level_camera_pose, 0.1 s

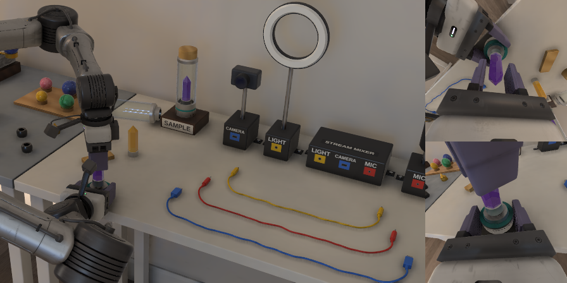R -221 806 1218, 24 14 96, 97 -1 -24, 58. L -219 730 1223, 0 100 1, -26 0 97, 37. Base. Camera 828, 3 48 88, 100 -6 0
R445701554524514596597499476058 L445682556500600501474500597037 B500500500

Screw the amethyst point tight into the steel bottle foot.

R445701554524514596597499476052 L445683556500600501465499594000
